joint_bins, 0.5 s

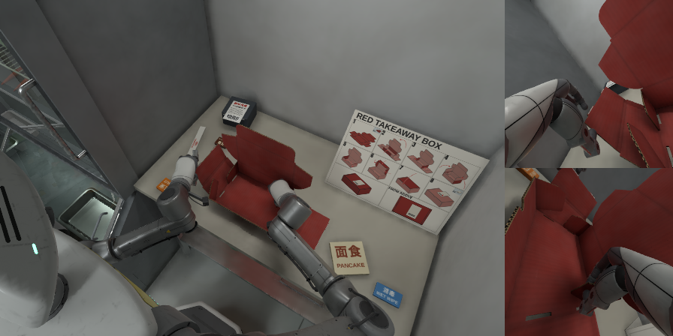R joints 39 40 -70 98 20 -34 24, 637 -72 833, 30 1 -96, 54 83 17, 0, tips 17 33 121, 21 47 120, 7 50 67, -11 47 60. L joints 0 13 -36 112 -53 -75 68, 547 220 919, 47 26 -84, -74 -40 -54, 27, tips 15 -21 121, 17 -81 123, 7 -47 80, -11 -43 72. Torso joints 811. Base. Camera 119 -300 1827, 48 32 -82, 53 -85 -2

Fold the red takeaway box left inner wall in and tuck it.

128 128 128 128 128 128 128 0 128 128 128 128 128 128 128 128 128 128 128 128 136 130 118 129 129 115 133 65 127 129 129 128 128 128 128 128 128 128 128 128 128 128 128 128
